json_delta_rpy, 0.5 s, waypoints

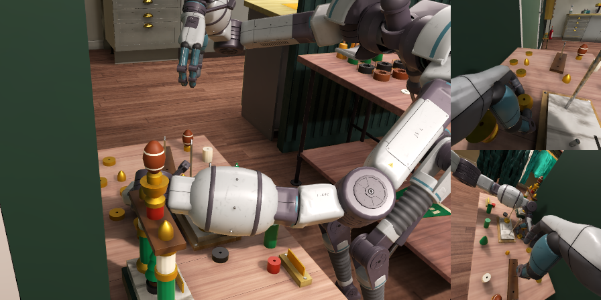R 655 -182 291, 1 0 -100, 58 82 1, 60, tips 22 18 153, 30 99 155, 6 98 154. L 831 23 0, -43 -25 -87, -50 87 0, 26, tips 25 -26 133, 25 -90 135, 9 -54 92. Base. Camera 1096 944 698, -39 -79 -47, -91 41 6

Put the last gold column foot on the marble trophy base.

{"right": {"position": {"x": 0.2, "y": 0.1, "z": -0.1}, "thumb": {"thumb_x": 0.1, "thumb_y": -0.1, "thumb_z": 0.0}, "index": {"index_x": 0.0, "index_y": 0.6, "index_z": 0.2}, "middle": {"middle_x": -0.1, "middle_y": 0.5, "middle_z": 0.0}}, "left": {"position": {"x": 0.1, "y": -0.1, "z": 5.5}, "rotation": {"roll": 0.1, "pitch": 0.0, "yaw": 0.8}, "grip": 0.08, "thumb": {"thumb_x": 0.0, "thumb_y": -7.6, "thumb_z": -0.4}, "index": {"index_x": 0.9, "index_y": 9.4, "index_z": -2.9}, "middle": {"middle_x": 0.0, "middle_y": 0.0, "middle_z": -4.0}}}
